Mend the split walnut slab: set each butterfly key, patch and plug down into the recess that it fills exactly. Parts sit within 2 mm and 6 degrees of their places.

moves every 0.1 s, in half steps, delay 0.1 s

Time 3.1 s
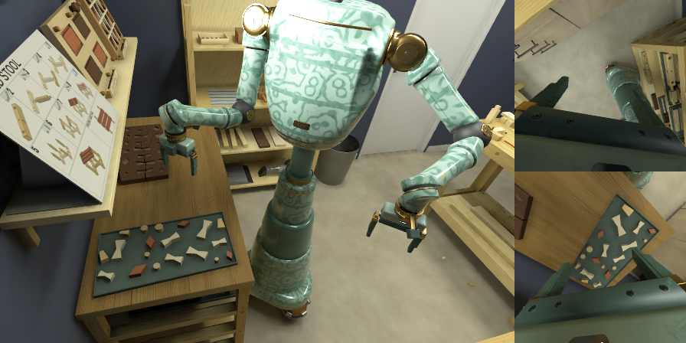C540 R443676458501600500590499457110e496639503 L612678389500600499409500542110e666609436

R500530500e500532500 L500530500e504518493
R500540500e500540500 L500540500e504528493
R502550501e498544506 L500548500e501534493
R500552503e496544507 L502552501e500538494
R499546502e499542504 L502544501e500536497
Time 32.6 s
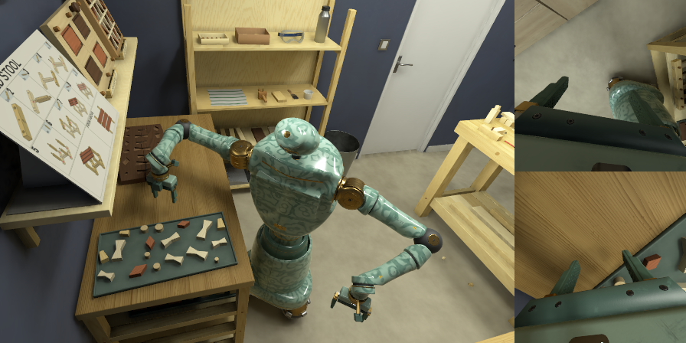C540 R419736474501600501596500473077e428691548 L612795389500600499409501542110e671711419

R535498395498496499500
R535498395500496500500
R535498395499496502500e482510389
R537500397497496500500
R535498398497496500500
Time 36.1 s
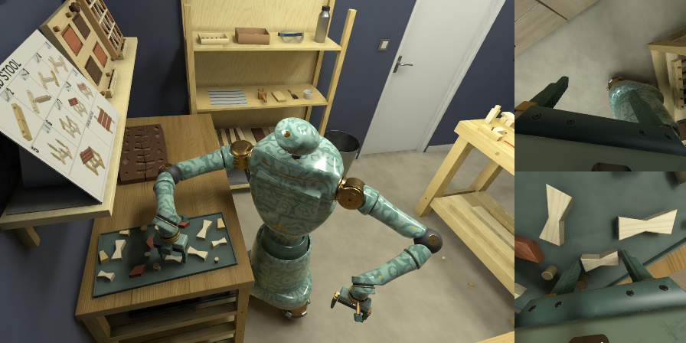C540 R441748412501600500599499484062e425705482 L612795389500600499409500542110e671711419

R499500502500500500490
R499500502500502500490
R502500501500500500490
hold
hold
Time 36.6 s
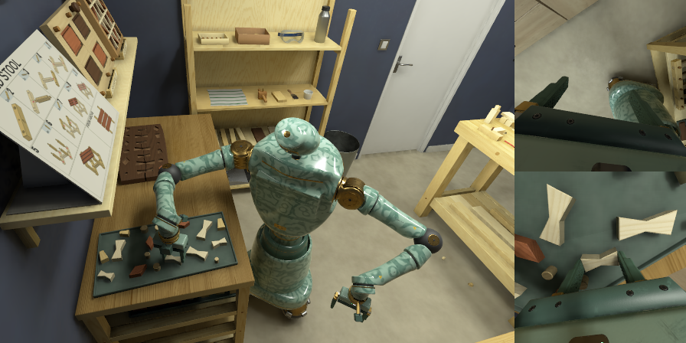C540 R441748412501600500599499484061e425705482 L612795389500600499409500542110e671711419

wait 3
R500482500
R499462502
R496442510
R490436523
R478444550500498500500e483474544
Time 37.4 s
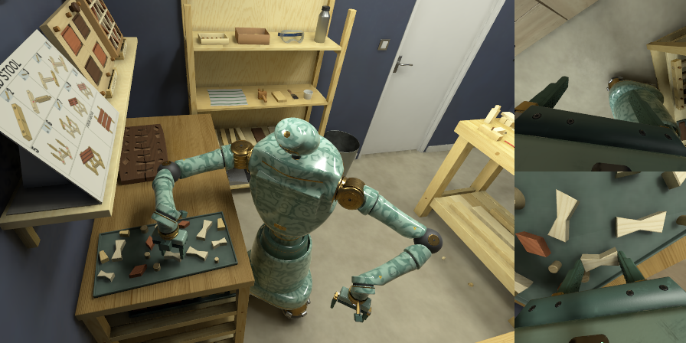C540 R440741413501600500599499484061e424701482 L612795389500600499409500542110e671711419

R466462576500494500500
R455480591500490500500
R454494595503490500500
R454500598503492500500
R456500597500492500500
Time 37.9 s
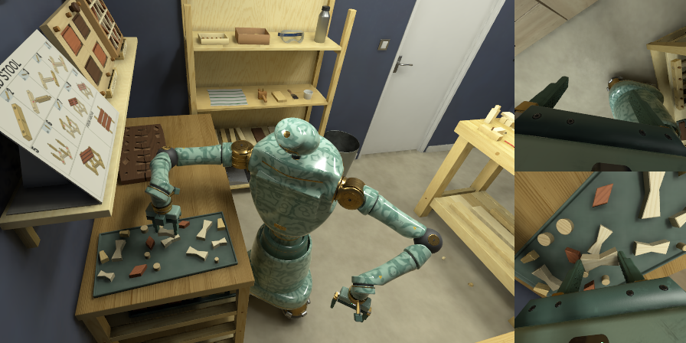C540 R430732433501600500600499490061e419697502 L612795389500600499409500542110e671711419

R456500597500490500500
R454500598502490501500
R454500598503492500500
R453500597501492498500
R454502598500490500500
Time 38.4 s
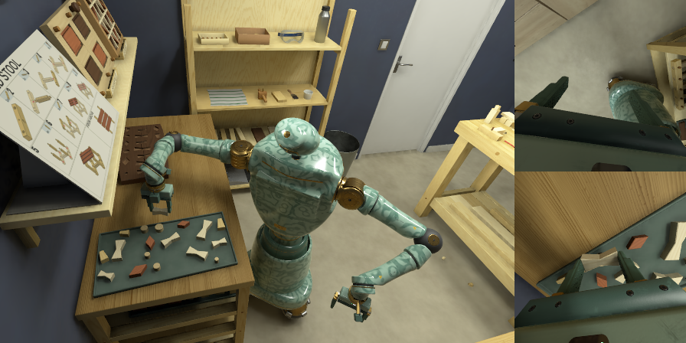C540 R418732459501600500600499499061e421695530 L612795389500600499409500542110e671711419

R456500597502490501500
R456498597502492501500
R454500595500492500500
R454500598500490500500
R453500597502490501500
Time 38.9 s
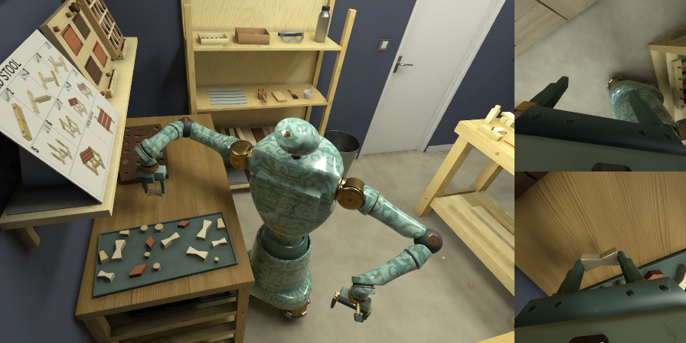C540 R405732485501600499600499507061e431690552 L612795389500600499409500542110e671711419

R454500595502492501500e536502547
R457500595502492501500e531506538
R457500595500492500500e529508533
R456500597500490500500e526510528
R454500595502490501500e520512520
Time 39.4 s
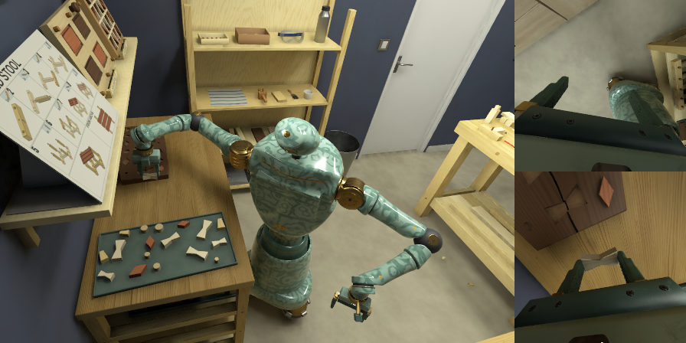C540 R393732512501600499599499516061e441690565 L612795389500600499409500542110e671711419

R454500595502492501500e512512513
R453498597502492501500e512514511
R456500594502490501500e503514503
R456500594502490501500e497514497
R454500593502492501500e488510489
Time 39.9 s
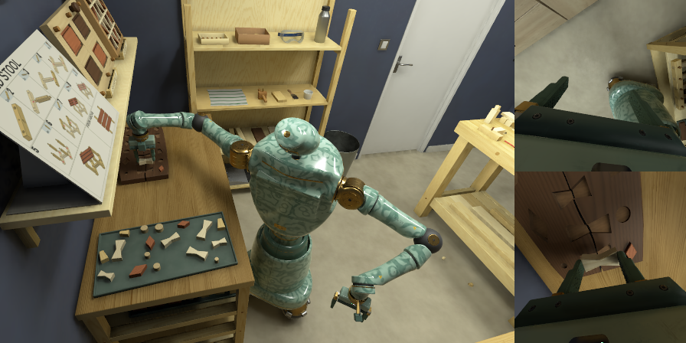C540 R380732538501600499597499525061e444694568 L612795389500600499409500542110e671711419

R458504585502492501500e485512484
R463508576502490501500e483516480
R474516554503490503500e486514485
R482522532503492503500
R488518516502494501500
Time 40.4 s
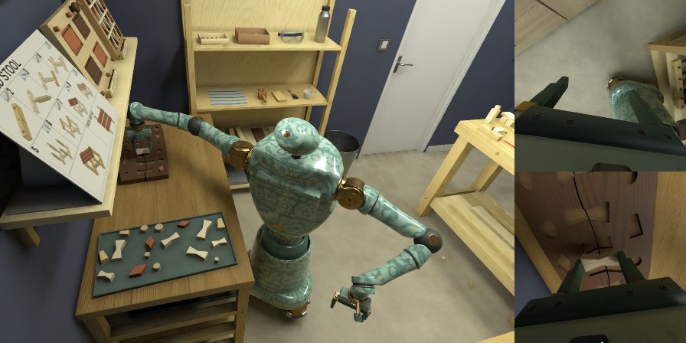C540 R370735560501600499594500533061e440697565 L612795389500600499409500542110e671711419

R495512506499496502500
hold
R500500500500498500500
hold
hold
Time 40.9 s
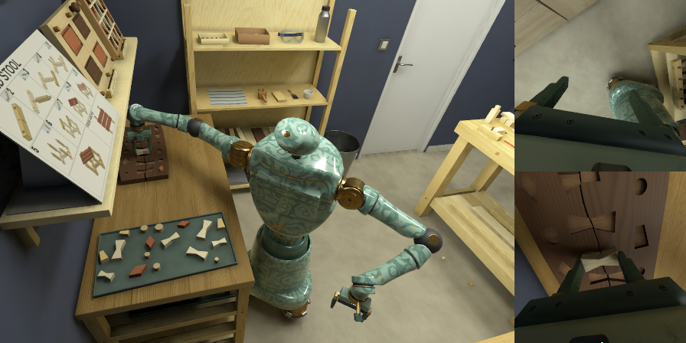C540 R369738562500600499593500536061e439698564 L612795389500600499409500542110e671711419

hold
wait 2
R503506497502502501500
R504514495
R503516497
R500512500
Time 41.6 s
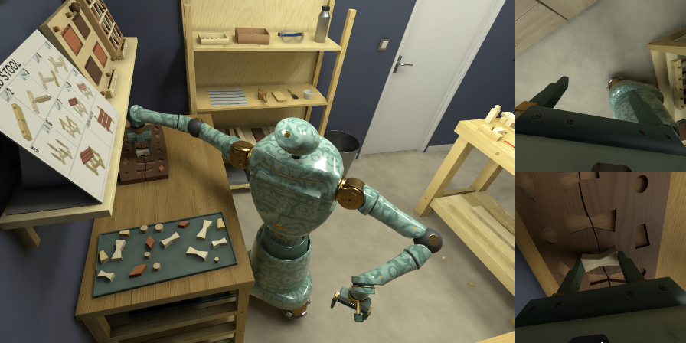C540 R369739561499600500593500536061e440699565 L612795389500600499409500542110e671711419

R500510500
R502510501
R500514500
R500516500
R500516500
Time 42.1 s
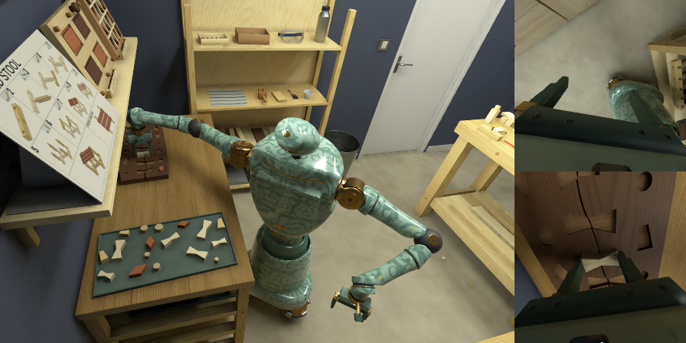C540 R369742562500600500593500536061e440700565 L612795389500600499409500542110e671711419

R500518500
R500516500
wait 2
R500508500
R500506500
hold
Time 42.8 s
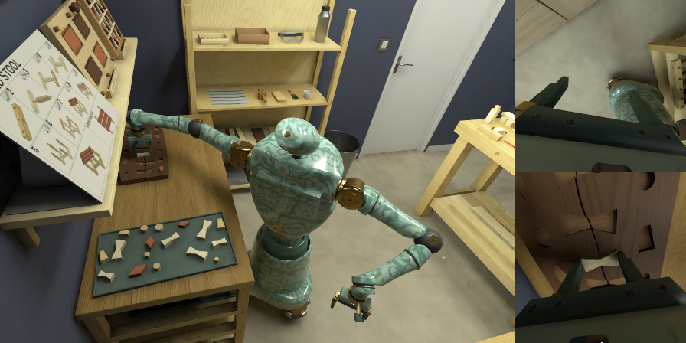C540 R369744562500600500593500536061e440700565 L612795389500600499409500542110e671711419

R500504500
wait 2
R500510500
R500516500
R500520500
hold
R500518500
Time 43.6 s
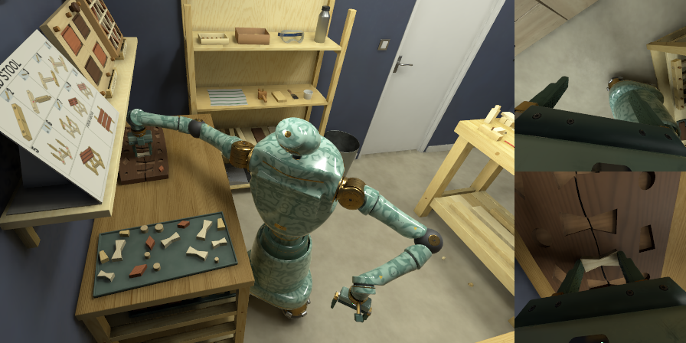C540 R369744562499600500593501536061e440700565 L613795389500600499409500542110e671711419

R500512500
hold
hold
R500506500
R500502500500500500510
R500500500500500500508
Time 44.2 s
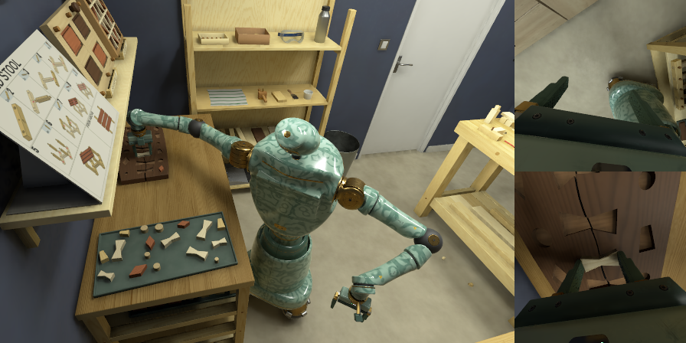C540 R369744562499600500593501536064e441700565 L613795389500600499409500542110e671711419

hold
hold
hold
hold
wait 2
R502488501
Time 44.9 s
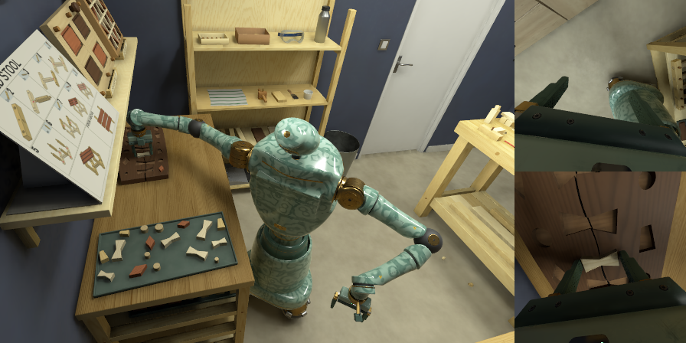C540 R369744561499600500593501536069e441700565 L612795389500600499409500542110e671711419

R500478500
R500480500
R501490498
hold
hold
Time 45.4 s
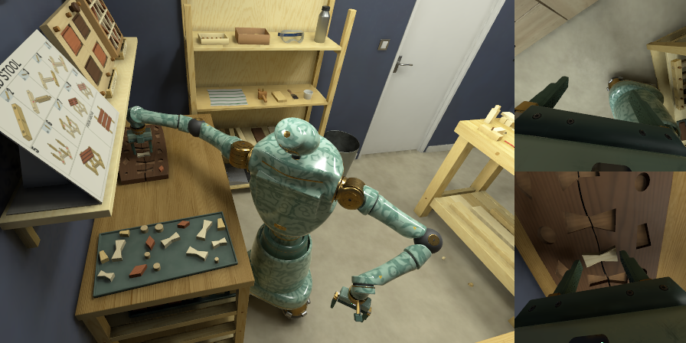C540 R369740561499600500593501536069e441699565 L612795389500600499409500542110e671711419

R500500500500500500460
R500500500500500500460
R500500500500500500460
R500500500500500500471
hold
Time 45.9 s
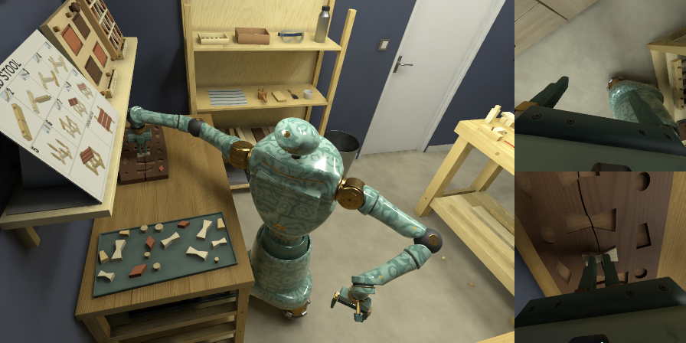C540 R369740561499600500593501536000e440699565 L612795389500600499409500542110e671711419

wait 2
R502504501
R502508501
R499514502
R500516500e498514499
R500522500
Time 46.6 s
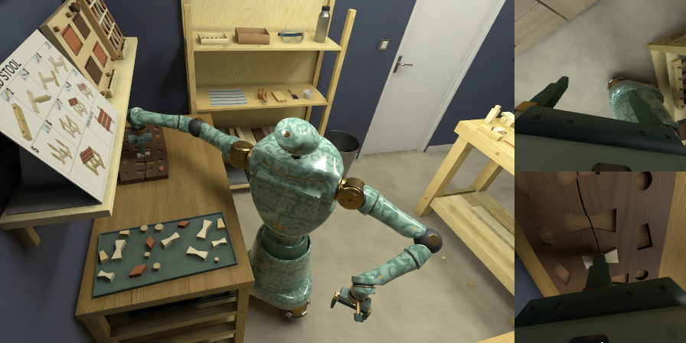C540 R369742561499600500593501536000e441699565 L612795389500600499409500542110e671711419

R500528500
hold
R494504500500500500510
R494504500500500500505
hold
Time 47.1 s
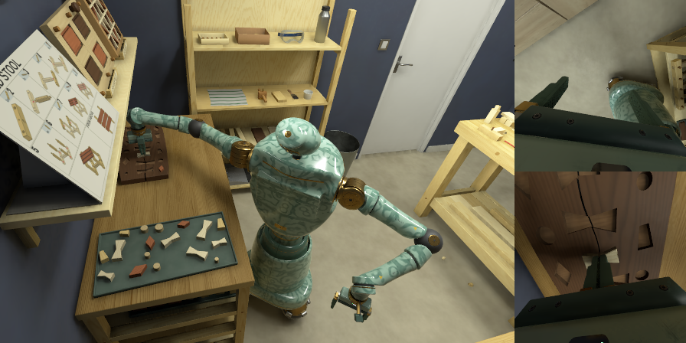C540 R368741561498600501593501536010e440700565 L613795389500600499409500542110e671711419

hold
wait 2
R500502500
R500500503
R500496500
R503482497
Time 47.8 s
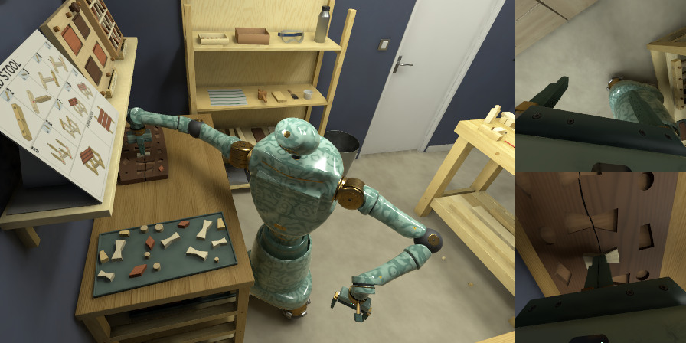C540 R368741561499600501593501536000e440700565 L612795389500600499409500542110e671711419

R509470487500502500500
R522474466500506500500
R536484441500508500536
R548492420498510499500e523494523
R555496410498512499500e523494520
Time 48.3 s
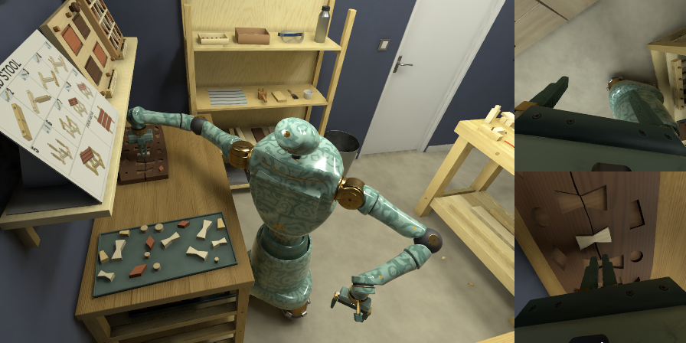C540 R374736551498600501595501532024e443697568 L612795389500600499409501542110e671711419

R557500407498510499500e515488513
R559500405498510499500e508484507
R560498404498510499500e500482500
R559498405498510499500e492482493
R557500404497512497500e485484487
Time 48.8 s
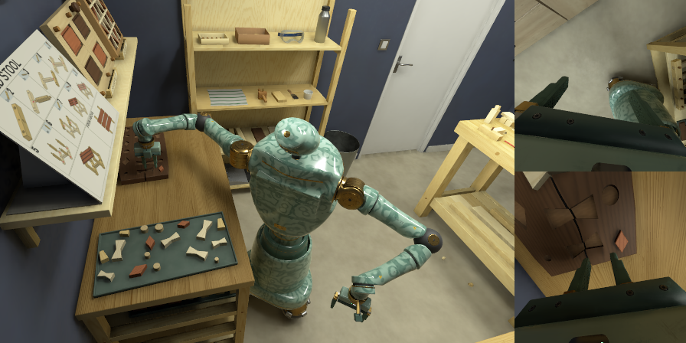C540 R390736526498600501598502522036e447694571 L612795389500600499409501542110e671711419

R557500404497512497500e479488482
R557500404498510499500e473488474
R557498404498510499500e468488467
R557498404498510499500e463492460
R557500404498510499500e457498449
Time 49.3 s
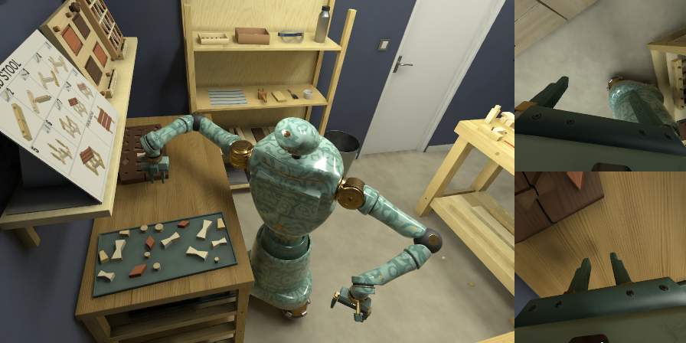C540 R406736500499600501599501512036e440690565 L612795389500600499409501542110e671711419

R560500404498510499500
R559498405498510499500
R557498404498512499500
R556500405498512499500
R559500408498510499500
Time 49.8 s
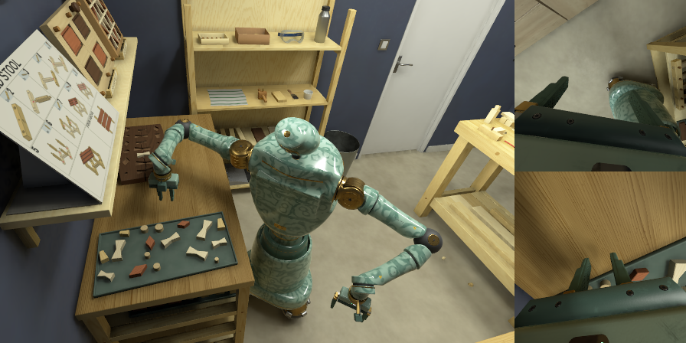C540 R421736474499600501600501501036e428691548 L612795389500600499409501542110e671711419

R566498412498510499500
R576498425498510499500
R587498440500510500500
R598498455500510500500e487506420
R600502465498512499500e493498425
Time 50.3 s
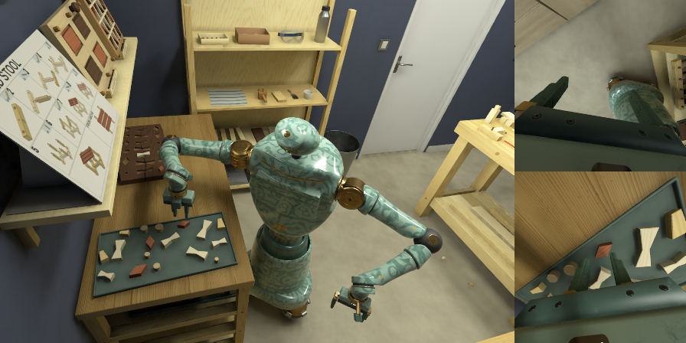C540 R442736454499600501600501492036e419697522 L612795389500600499409501542110e671711419

R595508476498512499500
R581514486498510499500
R555522492498510499500
R530526497500510497500
R513522501500508497500
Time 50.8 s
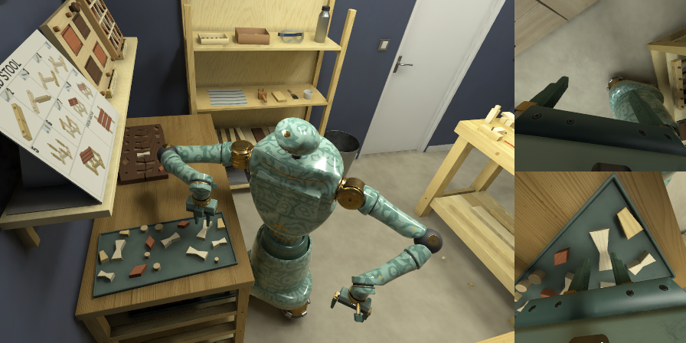C540 R463740448499600500598501482036e419698505 L612795389500600499409500542110e671711419

R504514501498506499500
R502504501500502500500
hold
hold
hold
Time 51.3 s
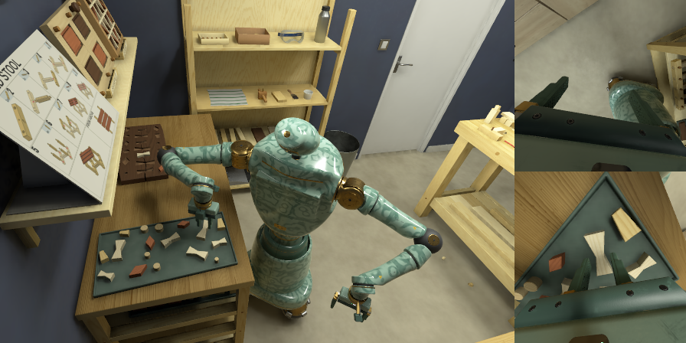C540 R464743448500600500598500479036e419699504 L612795389500600499409500542110e671711419

hold
R500510500
R498522499
R498524499
R499520502
R500514503
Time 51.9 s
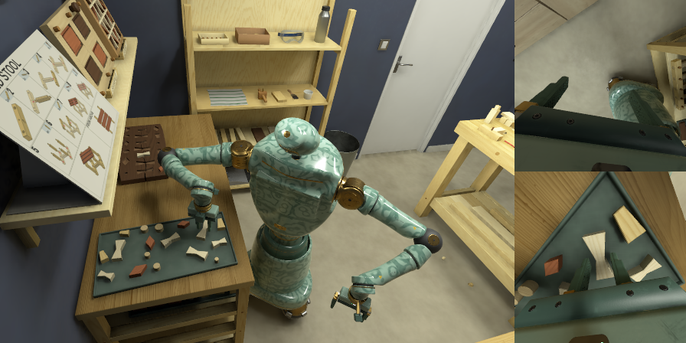C540 R464747448500600500598500479036e419701504 L612795389500600499409500542110e671711419

R502508501498500499500
hold
hold
hold
R500500500500500500464
hold
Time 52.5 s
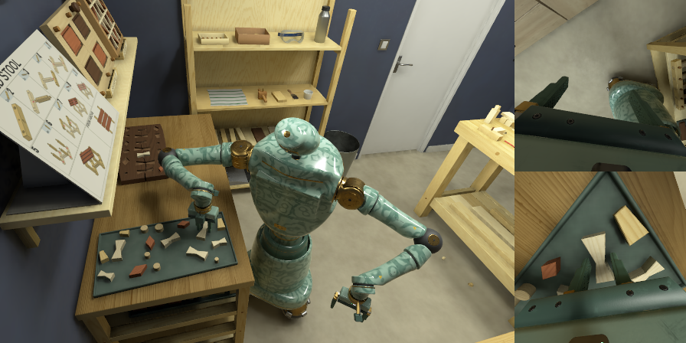C540 R464749448501600500598499479036e419702505 L612795389500600499409500542110e671711419

hold
hold
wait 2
R500482503
R499462502
R492444501
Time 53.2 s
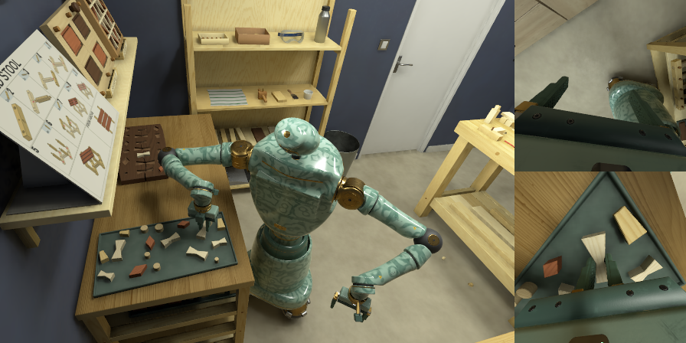C540 R464746448501600500598499479019e419702505 L612795389500600499409500542110e671711419

R478436504500502500500
R447446509500510500500
R420462515500518500500
R407480525502522501500
R403494532502522501500
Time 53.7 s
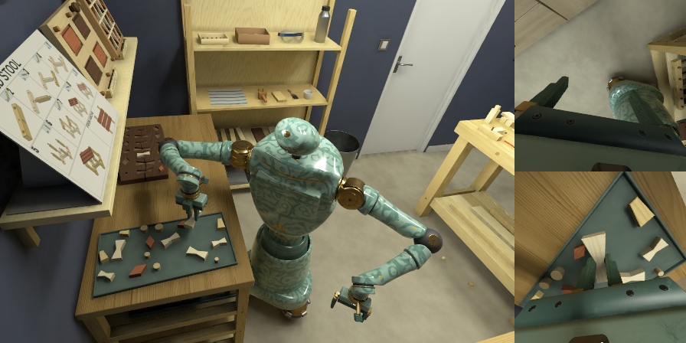C540 R450733451501600499595499470019e419695513 L612795389500600499409500542110e671711419

R408500542500522500500
R413500554499522502500
R427500569500522503500
R438500581502524501500
R444500586500522500500
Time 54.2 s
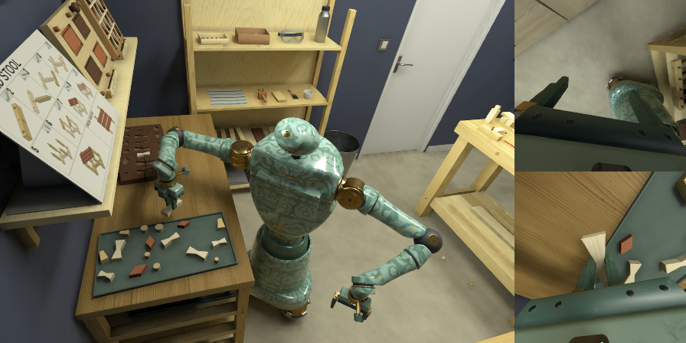C540 R427733465501600499587499450019e422694534 L612795389500600499409500542110e671711419

R445500587500522500500
R447500589502522501500
R448500587502522501500
R446498586500522500500
R445500587500522500500e539500550
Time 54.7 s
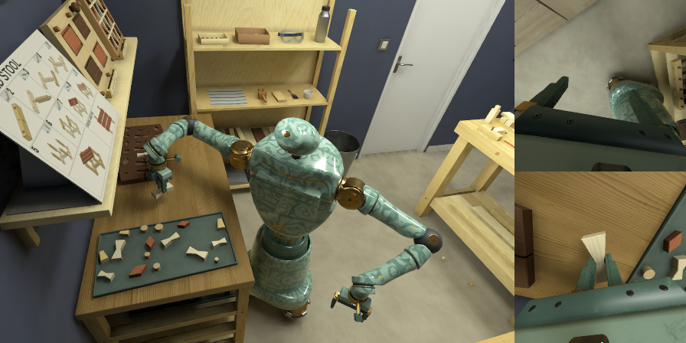C540 R412733489500600499574499433019e433691556 L612795389500600499409500542110e671711419

R447500589502524501500e534506540
R445500587502522501500e531506535
R445500587502522501500e528504529
R446500586500522500500e523504523
R448500587500522500500e518502516
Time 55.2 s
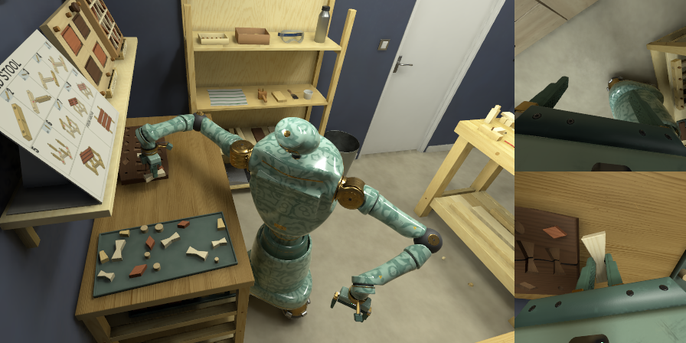C540 R397733513500600499558499419019e442692567 L612795389500600499409500542110e671711419

R447500589502522501500e514504512
R446498586502522501500e508506507
R445500587502524501500e502504501
R449504580502524501500e495506496
R454508568502522501500e491508492
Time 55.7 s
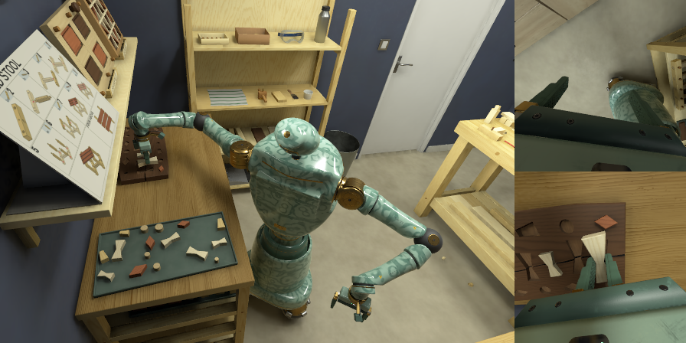C540 R382733537500600499539499408019e445693570 L612795389500600499409500542110e671711419

R467516551502520501500
R480524533502520501500
R488520514502516501500
R495512503
R500504500500502500500
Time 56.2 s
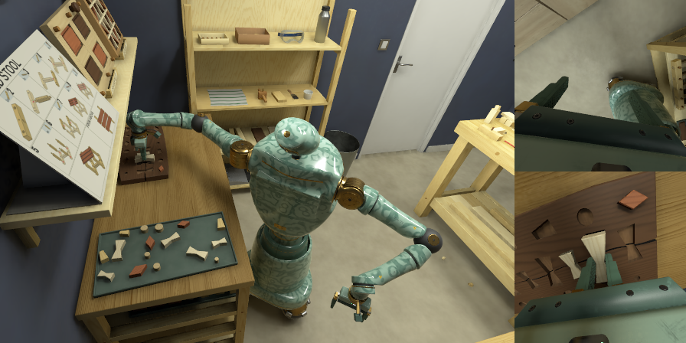C540 R375738547500600499523499403019e444694568 L612795389500600499409500542110e671711419

hold
hold
hold
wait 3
R498506499
R498514499502500501500
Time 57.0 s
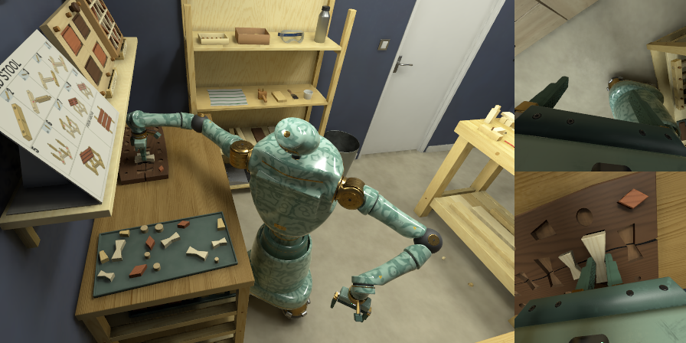C540 R375738547500600499523499403019e444695568 L612795389500600499409500542110e671711419

R500514500
R500510500
R500510500
R500510500
R502510501
